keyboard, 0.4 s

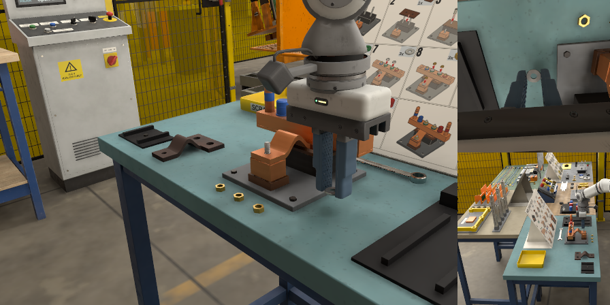R 112 227 460, 0 100 0, -61 0 79, 19. Base. Camera 1120, -2 36 93, 100 6 0

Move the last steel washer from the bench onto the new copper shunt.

> a48 r41 w55 x19
